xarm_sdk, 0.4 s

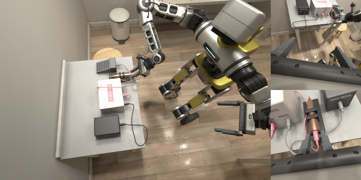R 459 -181 49, 67 -22 -70, -31 -95 0, 28. L 271 284 279, 57 -55 -61, -68 -73 2, 110. Base. Camera 684 278 903, -20 -37 -91, -90 43 3
right.set_servo_cartesian([458.7, -181.4, 49.3, 179.7, -45.2, -17.7])
right.set_gripper_position(214)
left.set_servo_cartesian([271.2, 283.6, 279.0, 178.0, -52.1, -41.6])
left.set_gripper_position(850)
base.move(0.0, 0.0, 0.0)

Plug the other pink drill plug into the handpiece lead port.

right.set_servo_cartesian([450.7, -177.9, 75.5, 179.7, -45.3, -17.7])
left.set_servo_cartesian([271.3, 283.6, 278.9, 178.0, -52.1, -41.6])
